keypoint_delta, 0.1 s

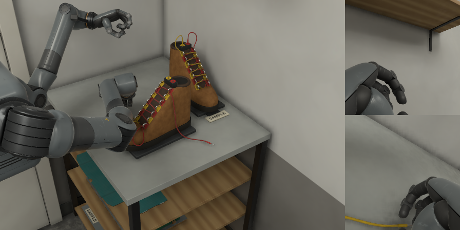R -194 935 1328, -1 100 0, -15 0 99, 6, tips 17 30 107, 25 62 109, 6 44 75, -13 40 67. L -162 616 1391, 72 48 -51, -69 59 -42, 3, tips 18 -32 108, 25 -60 109, 6 -44 75, -13 -40 67. Base. Camera 951, 0 58 81, 100 0 0

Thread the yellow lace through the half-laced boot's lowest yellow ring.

R507508510497499505498499496t500500500i500500500m500500500r500500500 L500500500497503498503498502t500500500i500500500m500500499r500500500 B500500500
